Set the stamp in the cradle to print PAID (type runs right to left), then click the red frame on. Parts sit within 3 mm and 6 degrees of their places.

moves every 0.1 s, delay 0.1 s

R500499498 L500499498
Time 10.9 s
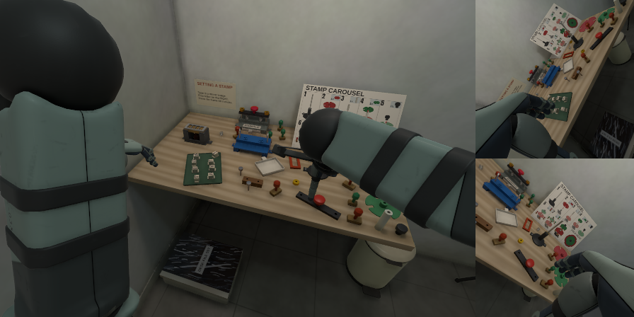C540 R547595342500600500555500583081t513490603i518589604m503590605r489590602e554533258 L438595350500600501445500416080t513510603i518411604m503410605r489410602e463515296

Re502504503
Re507509506
Re510513509
Re510515509
Re508514508
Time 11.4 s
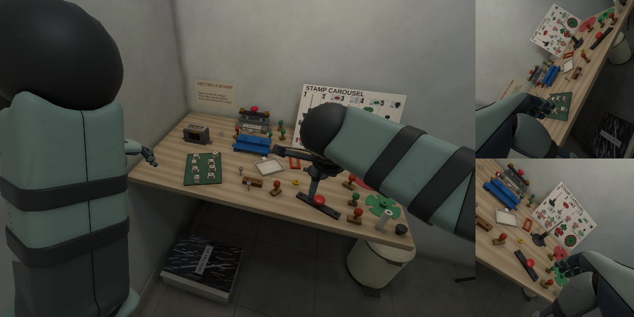C540 R547595342500600500555500583081t513490603i518589604m503590605r489590602e557537261 L438595350500600500445500417080t513510603i518411604m503410605r489410602e463515296

hold
hold
R500499498
hold
hold
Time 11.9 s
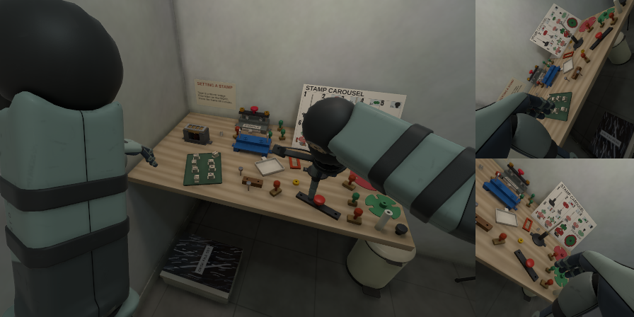C540 R547595342500600500556500583081t513490603i518589604m503590605r489590602e558539262 L438595350500600500445500417080t513510603i518411604m503410605r489410602e463515296

L501499499
B501505495
B503512488
B506521479
B508529471
B510537463
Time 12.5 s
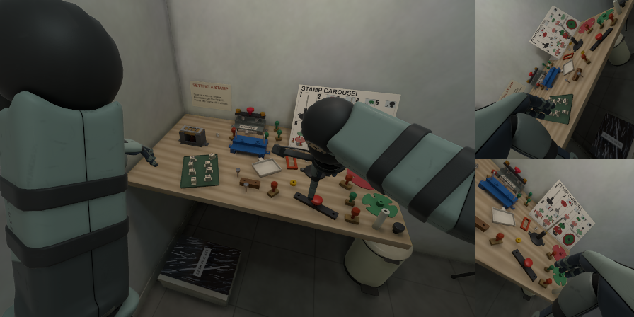C540 R546595343500600500555500583081t513490603i518589604m503590605r489590602e557539264 L438594350500600501445500416080t513510603i518411604m503410605r489410602e462515299

B512543457
B514548451
B515552447
B516556443
B517558441
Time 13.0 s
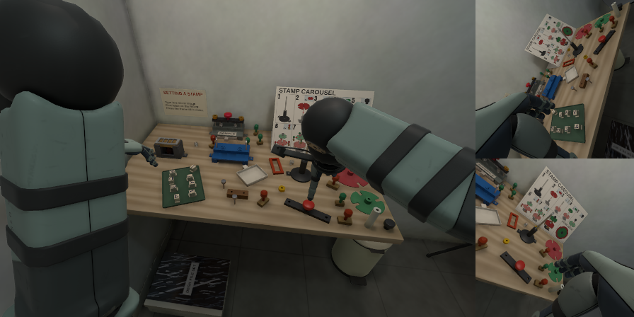C540 R547595342500600500555500583081t513490603i518589604m503590605r489590602e558539263 L438595350500600500445500417080t513510603i518411604m503410605r489410602e463515296

B518560439
B518559440
B518558441
B517555443
B515551447
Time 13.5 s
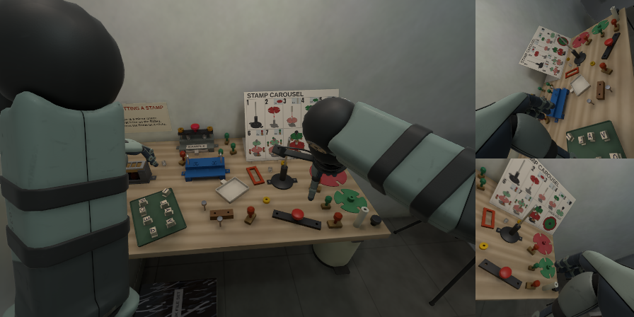C540 R547595342500600500555500583081t513490603i518589604m503590605r489590602e558539263 L439595350500600500445500417080t513510603i518411604m503410605r489410602e464515298

B513546453
B511541459
B509534466
B507526473
B505518482
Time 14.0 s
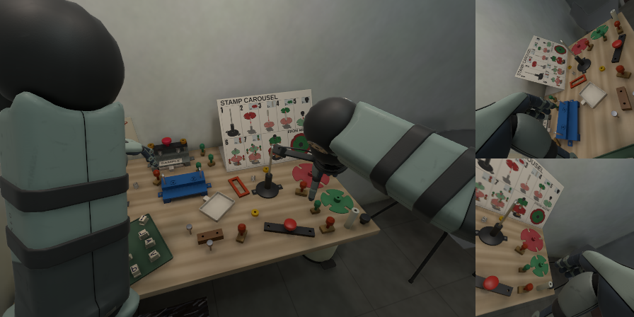C540 R547595342500600500555500583081t513490603i518589604m503590605r489590602e559539261 L439595349500600500445500417080t513510603i518411604m503410605r489410602e464515296

B502510490
hold
hold
hold
hold
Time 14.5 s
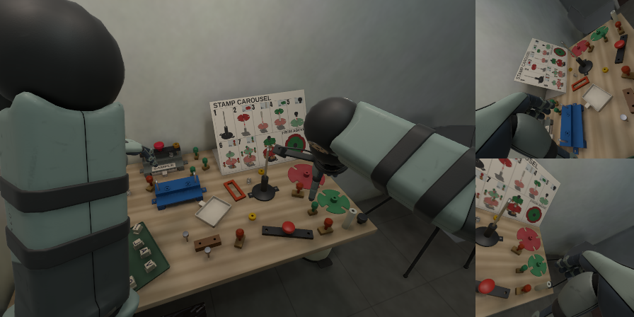C540 R547595342500600500556500583081t513490603i518589604m503590605r489590602e559539262 L438594350500600501445500417080t513510603i518411604m503410605r489410602e463515296

hold
hold
hold
hold
hold
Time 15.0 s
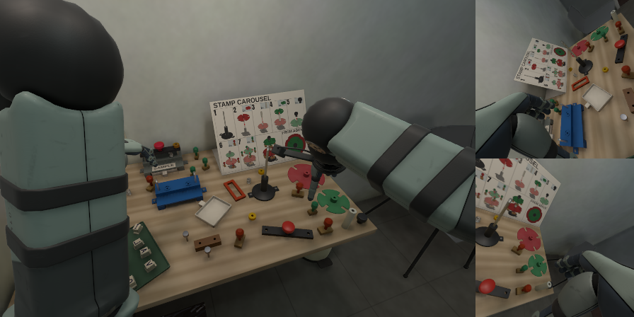C540 R547595342500600500555500583081t513490603i518589604m503590605r489590602e559539262 L438595350500600500445500417080t513510603i518411604m503410605r489410602e463515295

Lr500501500
Li501500500m501500500r500517501
Li502500500r501544490
Lm502500500r502554464
Lr502538456
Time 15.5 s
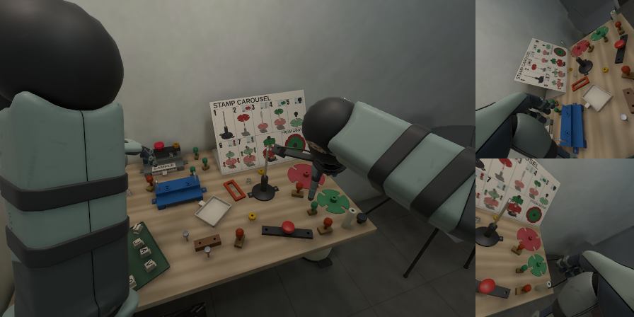C540 R547595342500600500555500583081t513490603i518589604m503590605r489590602e558539262 L438595350500600500445500417080t513510603i519411604m504410605r490441599e463515296

hold
hold
Lr500500495
L500500498500501500500t500499500i500504501m500502500r500499496
L499504495500504500500t500495501i500508501m500505500
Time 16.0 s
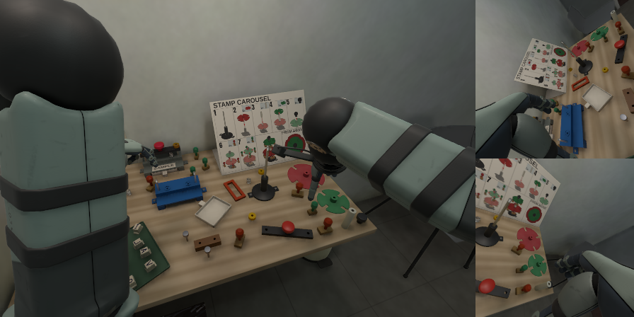C540 R547595342500600500555500583081t513490603i518589604m503590605r489590602e558539262 L438595350500600500445500417080t513511603i520411604m505411605r492467558e463515296

L497509490500509500500t500492501i500511501m500508500
L494515483500518500500t500490501i500511500m500510500
L492521477500526500500t500489500i500510500m500511500e465504506
L490526473500532499500t500489500i500510500m500511500e460508508
L490529469500536499500t500489500i500511500m500512500e461512510
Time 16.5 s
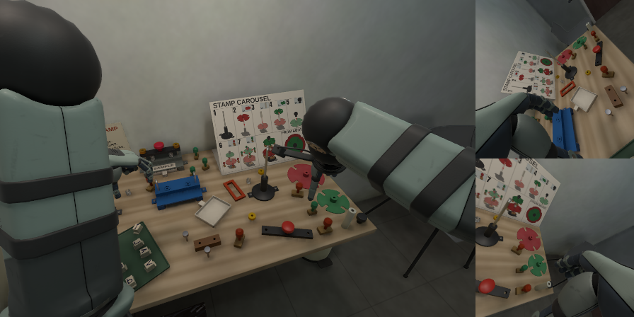C540 R547595342500600500555500583081t513490603i518589604m503590605r489590602e558539262 L435603343500600500423500436060t513498604i520427605m505423605r492466555e450517299

L490531468501537500500t500489500i500510500m500512500e467515513
L490532469501537500500t500495500i500504500m500505500e475518518
L490532470500537500500t500496500i500503500m500505500e484522523
L491533471500537500500t500497500m500503500e488522522
L491536474500537500500t500496500e496524524
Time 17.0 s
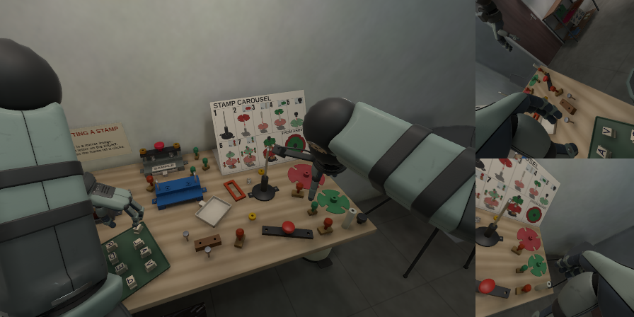C540 R547595342500600500555500583081t513490603i518589604m503590605r489590602e559539262 L430620327500600500400500497038t513487605i520437606m505436605r492466555e438527308

L492538476500537500500t500496499i500503499m500502499
L493540480500537500500t501485497i500508498m500508498r500500498
L495539486501536501500t500499500i501500500m500501500r500501500
L497537490501534500500i500497501m500499501
L499532494501530500500m500496501r500500501e528537525
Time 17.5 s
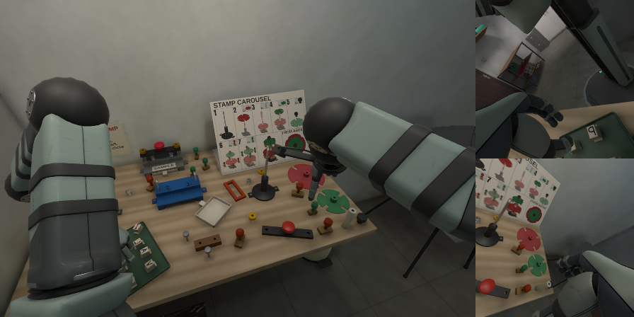C540 R547595342500600500555500583081t513490603i518589604m503590605r489590602e559539262 L427638318500600500416500554022t513477603i520443604m505442604r492466554e443540321

L500525497500523500500
L500517498500514500500
L500509498501507500500
hold
hold
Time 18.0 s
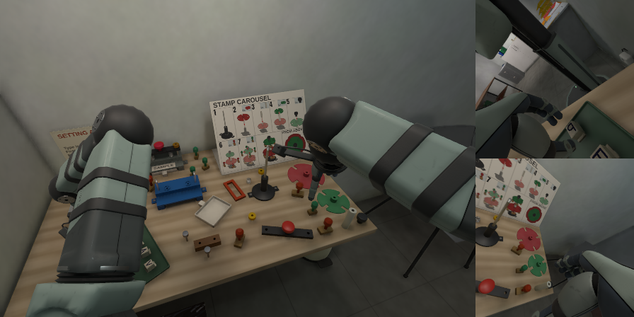C540 R547595342500600500556500583081t513490603i518589604m503590605r489590602e558539262 L426650317500600500441500581032t513483604i520438606m505438605r492466555e452553329

hold
hold
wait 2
L500498498
hold
hold
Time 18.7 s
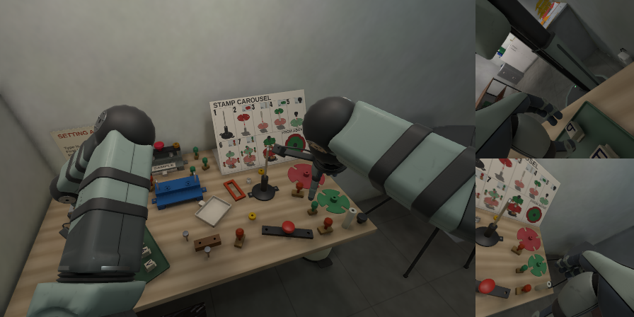C540 R547595342500600500555500583081t513490603i518589604m503590605r489590602e558539262 L426650317500600500440500580032t513483604i520438606m505438605r492466555e452553329

hold
L502504496500499501500
L504510494
L504515495500499500500
L503517496500499500500t500498500i500503500m500502500
L501515497t500495500i500506500m500505500
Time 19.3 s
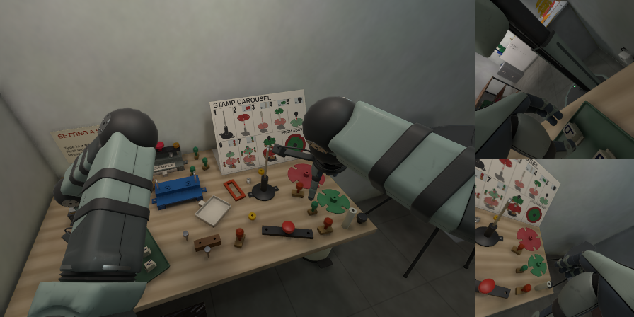C540 R547595342500600500555500583081t513490603i518589604m503590605r489590602e558539262 L427655315500600500439500579032t513483604i520438606m505438605r492466555e452557330

L500510498
Lt500496500i500506500m500505500
Lt500496500i500505500m500505500
L501499499t500496500
Lt500494499i500504499m500503499
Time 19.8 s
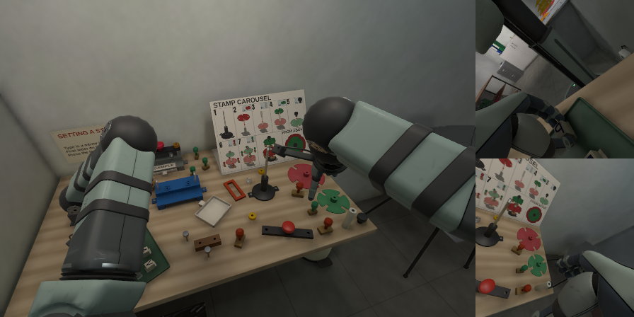C540 R547595342500600500555500583081t513490603i518589604m503590605r489590602e559539262 L428659315499600500439500579020t513478605i520446606m505445605r492466555e451559331

Lt502478492i499512496m499509496r500500498
L500498499t504466483i497518492m499516492
L500492499t504468485i497517493m499514493r500500497
L500484498500499500500t504470486i497518493m500515493
L501474498500498500500t503472488r500500498
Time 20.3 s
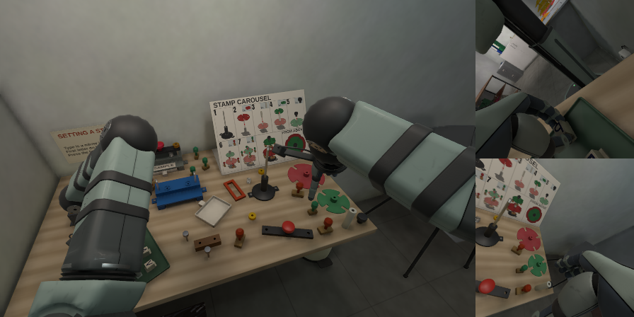C540 R547595342500600500555500583081t513490603i518589604m503590605r489590602e559539262 L428657315499600500439500579015t513474604i519446605m505446605r492466553e452556330

L500466499500495500500t503475490i499516495m500513495r500500498
L499461501499489500500t502479492i500513496m499511496r500500498
L496461504499481500500t501483494i500511496m499508497r500500498
L492463509498473500500t501488496i499508497m499506497r500500498
L488466515497466500500t500491498i499506498m499505498r500499498
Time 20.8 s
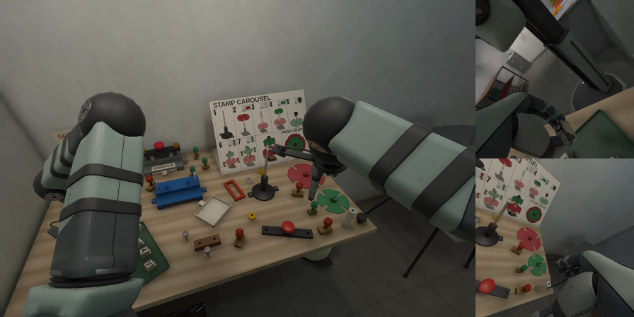C540 R547595342500600500555500583081t513490603i518589604m503590605r489590602e558539262 L426639317499600499424500565016t513476604i521447606m506446605r492466550e445541322

L483472521497462500500t501492498i499505499m499504499r500499498
L480478525497459499500t501489497i499506498
L477486528497459499500t502483495i498508498m499507498r500499499
L476492529498459499500i498509497m500507497r500499499
L475497530498458499500t502482494i498510497m500508497e468508483
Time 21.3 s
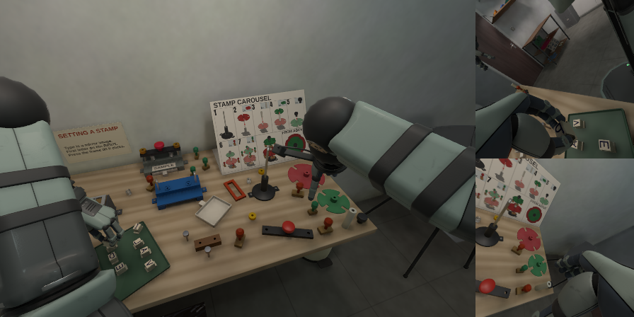C540 R547595342500600500555500583081t513490603i518589604m503590605r489590602e559539262 L417627329503600494400503500017t513476604i520447606m505446605r492465548e421535306

L476499531498458498500e477510490
L475499531499459498500t502483495e485511497
L475499530500459498500i499509497e494509502
L475499529500459498500e499506505
L475499529500459498500t502485495m499507497e504504508
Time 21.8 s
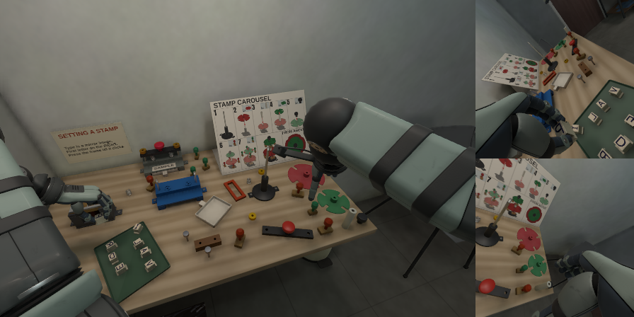C540 R547595342500600500555500583081t513490603i518589604m503590605r489590602e559539262 L404627346511599498427506432016t513476604i520447606m506446605r492464547e415539304

L475499529500459498500t502486496i499508498m499506498e509504512
L475500529501459498500t502487497i499507498e514504515
L475501530502459498500e515501513
L476503529502460498500m500505498
L478505526502465498500t501488497
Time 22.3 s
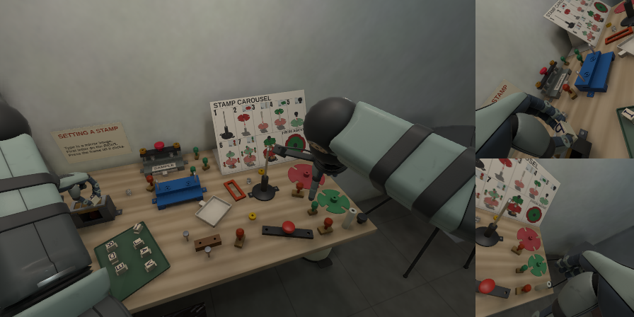C540 R547595342500600500556500583081t513490603i518589604m503590605r489590602e559539262 L390627362514599508492510401017t513476605i520447606m505447605r492464547e420540310

L481508522501472499500t501490497i499506498m500504498
L487512515501480500500t501492498m500503499
L494513507501488500500t501493498i499505499
L498509501500494500500t501490498
L500502499t501488496i499506498m500504498
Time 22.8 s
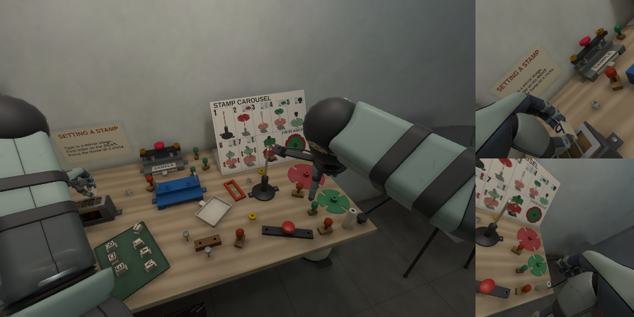C540 R547595342500600500555500583081t513490603i518589604m503590605r489590602e559539262 L383633372512598516530511405017t513477605i520447606m505446605r492464547e422542312

hold
Lt501490497
Lt501488497i499507498m500505498
Lt502481494i498511497m499508497
L502500498502499500500t503475490i498514495m499511495
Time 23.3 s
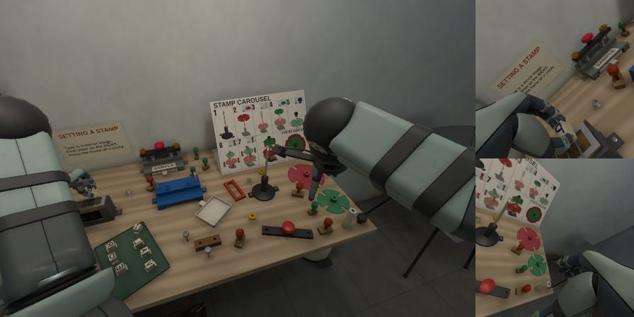C540 R547595342500600500556500583081t513490603i518589604m503590605r489590602e559539262 L383633372511598515531511406017t513476604i520447606m506446605r492464547e422542313

R500500498 L504501496504497500500
L504502496504497500500t503476491m500511496
L502504498t502478492i497513495m500510496
L501508499t502480493i497512496m500509497
L501510499t502484495i498509497m499507497
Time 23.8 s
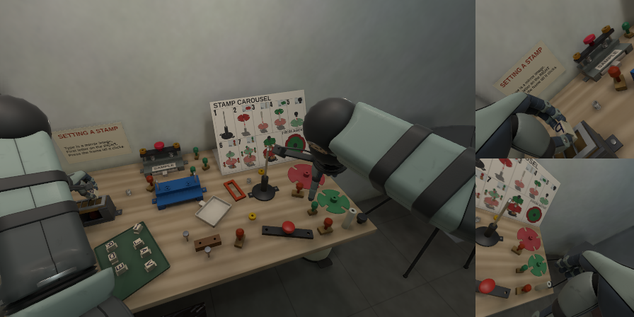C540 R547595342500600500555500583081t513490603i518589604m503590605r489590602e559539262 L384635371511597520534515407016t513476604i520448606m506447605r492464547e422542313

L501511499t501487496i499508497m500505498
L501508499t501489498i499507498m500504499
L501505498t501491498i499506498
L500502495t501489497i499507498
L500501495497500502500t501489497i499506498
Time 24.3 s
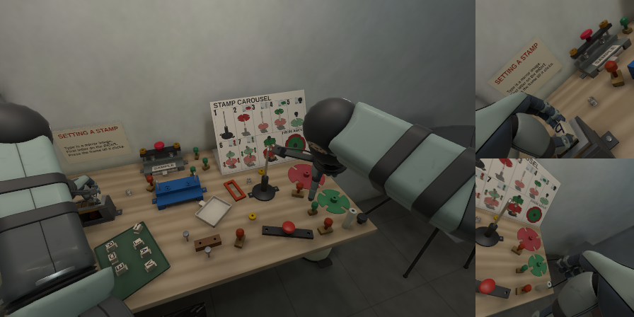C540 R547595342500600500555500583081t513490603i518589604m503590605r489590602e559539262 L384640371511597520534515407017t513477605i520447606m506446605r492464547e421545313

L501501498493499505500t501490497
L503502501490500507500t501489497
L503503502489500508500t501488497i499508498m499505498
L502502502492500506500t501485496i499509497m499507497
L501501500496500503500t502484495i499510497
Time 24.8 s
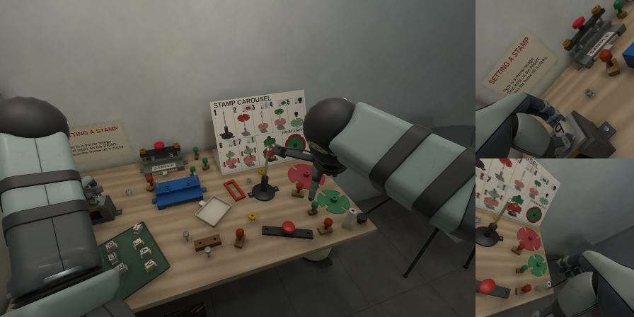C540 R547595342500600500555500583081t513490603i518589604m503590605r489590602e559539262 L384641371502600507533506406017t513476604i520447606m505446606r492464547e427544317

L500500499
L500500499
hold
hold
Lt501488497i499507498m500505498
L500499499t500496499i500502499m500502499
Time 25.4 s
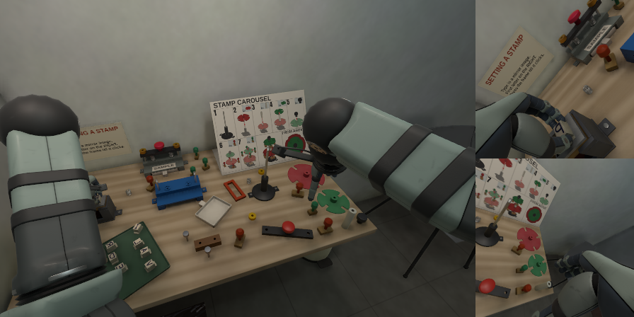C540 R547595342500600500555500583081t513490603i518589604m503590605r489590602e559539262 L385641372499600503533503406018t513477604i520447606m505446605r492464547e429544318

Lt500501500i500499500m500499500
hold
Lt500501500i500499500m500499500
L501498498i500499500m500499500
L501492498t500503500i500497500m500497500
L501484498t500506500i500492500m500494500r500501502
L505476495500502500500i500493500m500494500r500502505
L512472490500505500500t500503500r500502506
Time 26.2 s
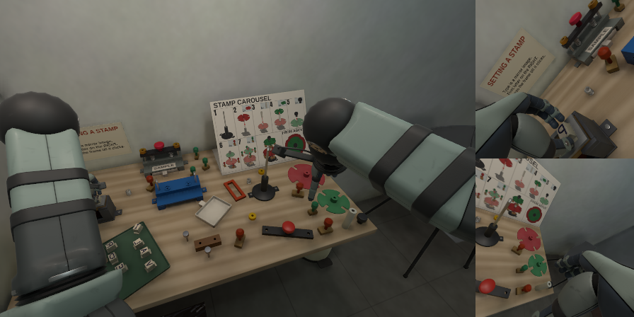C540 R547595342500600500555500583081t513490603i518589604m503590605r489590602e559539262 L385637371499600504533504406028t513482605i520441606m505441605r492465548e431540316

L523474481500513500500r500501505
L532479474500520500500r500500504
L539487468500526500500
L543493465499529500500
L545497464499530499500
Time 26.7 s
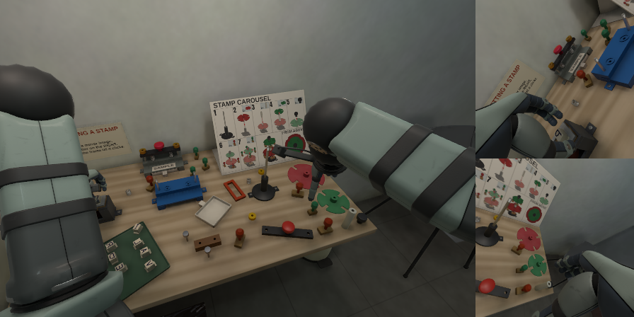C540 R547595342500600500555500583081t513490603i518589604m503590605r489590602e559539262 L397628362499600503507503400033t513484605i520438606m505438605r492466555e435532311

L547499463499531499500
L546504463499531500500
L544510464499531500500
L538519469499531500500
L530527475499531500500
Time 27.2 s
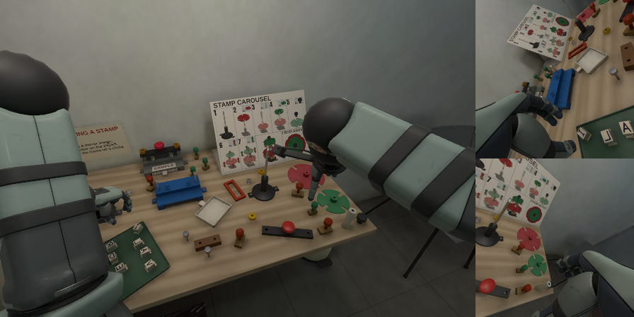C540 R547595342500600500555500583081t513490603i518589604m503590605r489590602e558539262 L423630342500600502450501414033t513484605i520438606m505438605r492466555e437529310

L518532484499530500500
L510533491500528500500
L504528495500520500500
L501521497500513500500
L500510498
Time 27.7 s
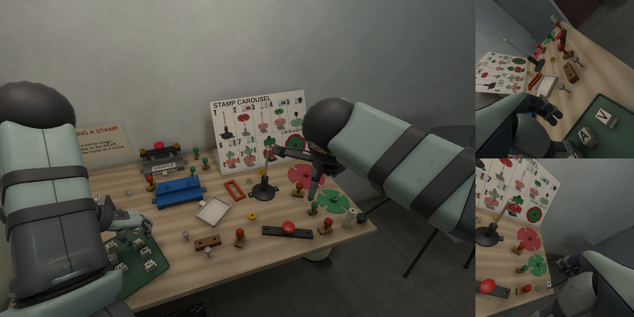C540 R547595342500600500555500583081t513490603i518589604m503590605r489590602e559539262 L430646336500600501417500445033t513484605i520438606m505438605r492466555e430541316

L501502498500502500500
hold
L500499499
L499501499
L500507499500499501500
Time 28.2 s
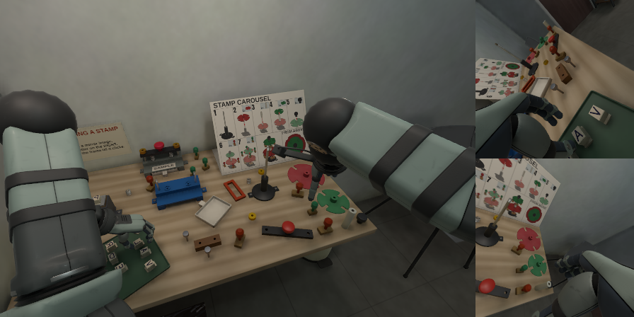C540 R547595342500600500555500583081t513490603i518589604m503590605r489590602e559539262 L430648336500600500415500448033t513484605i520438606m505438605r492466555e429542317

L501514498500498501500
L501519498
L501521499500498500500t500498500i500503500m500502500
L500518499t500495500i500506500m500505500
L500512499t500495500i500506500
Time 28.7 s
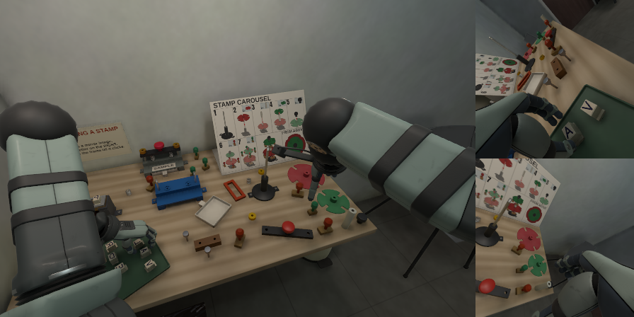C540 R547595342500600500555500583081t513490603i518589604m503590605r489590602e559539262 L430657336499600500416499445031t513483605i520439606m505439605r492466555e425549319

L500506498t500495500i500506500m500505500
Lt500496500i500505500m500505500
Lt500496500
Lt500493498i499505498m500503498
Lt502477491i498512495m500510495r500500498
